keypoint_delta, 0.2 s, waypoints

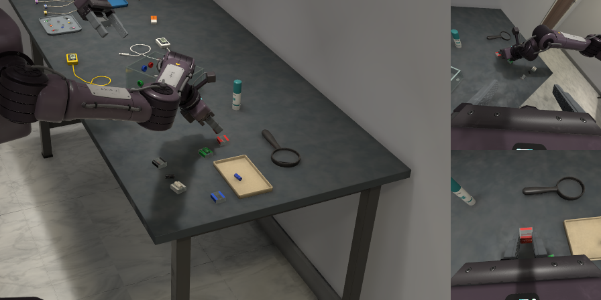R 22 1111 1841, 58 77 25, 40 0 -92, 23. L -270 863 1905, 62 60 -52, -34 -39 -86, 110. Camera 1172, 2 54 84, 100 -4 0

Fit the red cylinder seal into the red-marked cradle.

R502503501502500495497500504 L500500499499500501500499501
